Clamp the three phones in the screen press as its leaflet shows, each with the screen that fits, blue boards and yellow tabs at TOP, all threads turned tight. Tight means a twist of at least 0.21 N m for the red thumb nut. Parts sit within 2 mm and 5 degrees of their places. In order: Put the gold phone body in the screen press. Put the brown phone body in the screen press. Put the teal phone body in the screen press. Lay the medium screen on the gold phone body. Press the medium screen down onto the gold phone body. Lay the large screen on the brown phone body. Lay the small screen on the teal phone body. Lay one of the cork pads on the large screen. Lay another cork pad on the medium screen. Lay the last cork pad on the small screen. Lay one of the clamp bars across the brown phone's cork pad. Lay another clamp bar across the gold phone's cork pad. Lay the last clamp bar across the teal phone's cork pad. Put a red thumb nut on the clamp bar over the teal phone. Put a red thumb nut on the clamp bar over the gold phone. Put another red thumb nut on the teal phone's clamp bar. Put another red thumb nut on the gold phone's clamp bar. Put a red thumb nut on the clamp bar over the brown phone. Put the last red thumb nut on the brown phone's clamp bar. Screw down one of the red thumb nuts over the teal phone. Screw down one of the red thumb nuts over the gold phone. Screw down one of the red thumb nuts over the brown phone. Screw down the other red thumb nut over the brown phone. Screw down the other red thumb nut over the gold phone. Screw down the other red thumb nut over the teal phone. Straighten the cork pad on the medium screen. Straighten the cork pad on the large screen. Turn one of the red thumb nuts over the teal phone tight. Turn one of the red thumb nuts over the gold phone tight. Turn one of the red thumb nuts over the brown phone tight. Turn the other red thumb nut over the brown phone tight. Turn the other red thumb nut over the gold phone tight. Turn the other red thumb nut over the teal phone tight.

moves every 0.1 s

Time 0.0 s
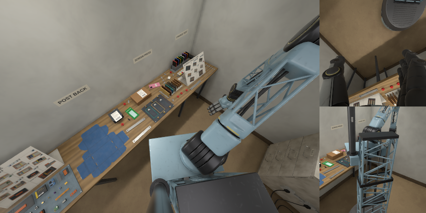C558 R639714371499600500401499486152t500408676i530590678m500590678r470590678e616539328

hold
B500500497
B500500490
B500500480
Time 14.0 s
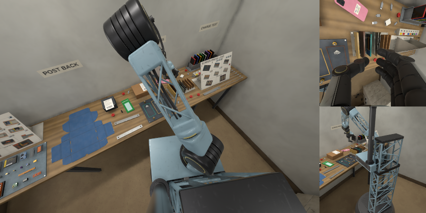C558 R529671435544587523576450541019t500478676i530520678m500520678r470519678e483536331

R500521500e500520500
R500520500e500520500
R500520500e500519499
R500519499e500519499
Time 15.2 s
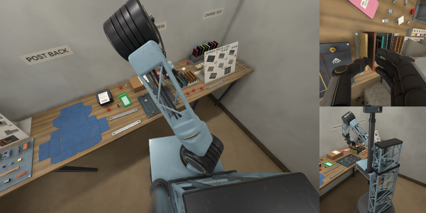C558 R529670435544587523576450541019t500478676i530520678m500520678r470519678e483535331

R500510500e502513497
R500506500e501507499
Re500502500
hold
hold
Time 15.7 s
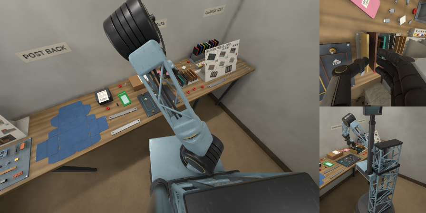C558 R529669436544587523576450541019t500478676i530520678m500520678r470519678e483536330

R502512499
R505523499
R505528499501499500500
R505526499
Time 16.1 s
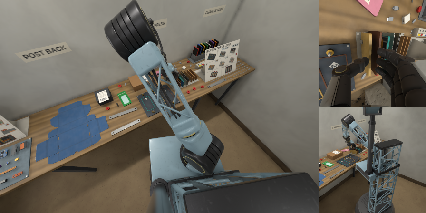C558 R530677435544586524576450541019t500478676i530520678m500520678r470519678e482540333

R503521499
R501516500
R500513499
R500511499t500501500i500499500m500499500r500499500
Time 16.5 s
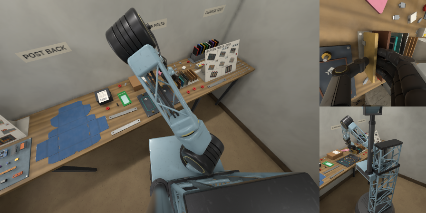C558 R531685435544586524576450541019t500478676i530520678m500520678r470519678e480544337

R500507500t500504500i500495500m500495500r500496500
hold
Rt500504500i500495500m500495500r500495500
Rt500504500i500495500m500495500r500495500
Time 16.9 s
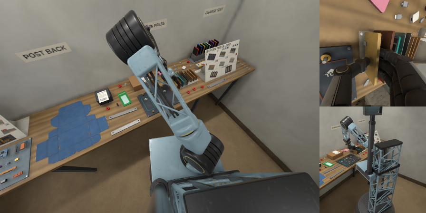C558 R531686435544586524576450541011t500481675i530515678m500515678r470516678e479545338

Rt500504500i500495500m500495500r500495500
Rt500501500i500495500m500495500r500495500
Ri500499500m500499500r500499500
Rt500505498i500498499m500498499r500498499
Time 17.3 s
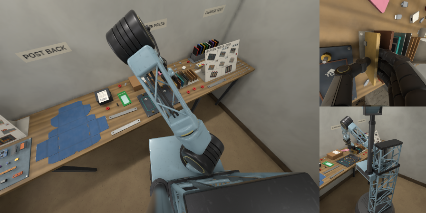C558 R531686435544586524576450541006t500482676i530512679m500512679r470512678e479545338

Rt500511496i500496498m500496498r500496498
Rt500514494i500494497m500494497r500494497
hold
Ri500493497m500493497r500493497
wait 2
R501492500500500500500
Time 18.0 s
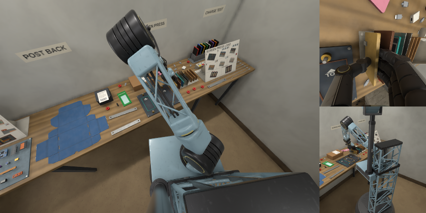C558 R531686435544587524576450541004t500484675i530511678m500511678r470511678e479545338

R500484500
R500475499
R498473495500500500500
R487481481499500501500
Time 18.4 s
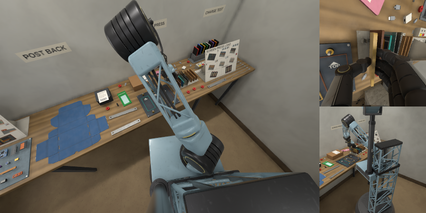C558 R530676433543587524576451541002t500485675i530510677m500510677r470510677e482539333

R475492465498500502500
R468498458498500503500
R468500457498500503500
R470503457498500503500
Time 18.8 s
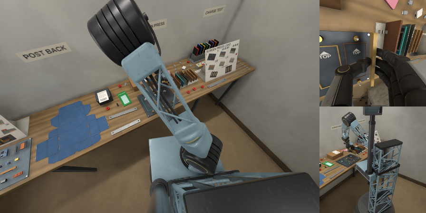C558 R516675415539589522578455543002t500485675i530510677m500510677r470510677e480532320

R469505458498500502500
R470509460498500502500
R472512463
R477514469499500501500
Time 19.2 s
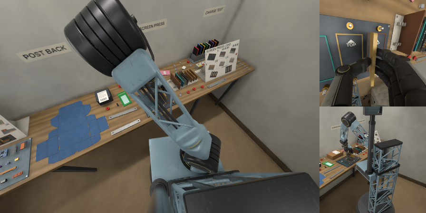C558 R504679398537590521579457544002t500485675i530510677m500510677r470510677e476529308

R482513475
R490508486
hold
R500500500
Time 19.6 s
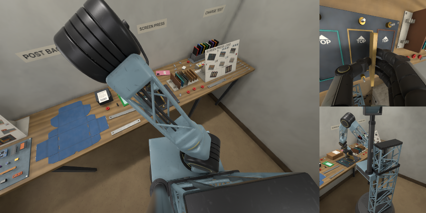C558 R500682393537590521579457544002t500485675i530510677m500510677r470510677e472530304

hold
hold
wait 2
R501503501
R501506501500500501500
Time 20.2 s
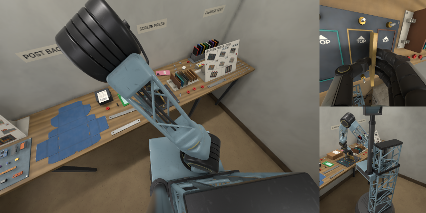C558 R500684393537591521579458544002t500485675i530510677m500510677r470510677e472531305

R501506501
R501504500t500509497i500496499m500496499r500496499
R500502500t500503499i500499500m500499500r500499500
Rt500499500i500501500m500501500r500501500
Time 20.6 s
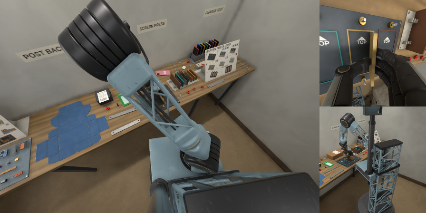C558 R500685394536591521580458544004t500484675i530511678m500511678r470511678e472531306

hold
Rt500499500i500501500m500501500r500501500
Ri500501500m500501500r500501500
hold
R497500498t500496500i500504500m500504500r500504500
R494500496t500499500i500501500m500501500r500501500
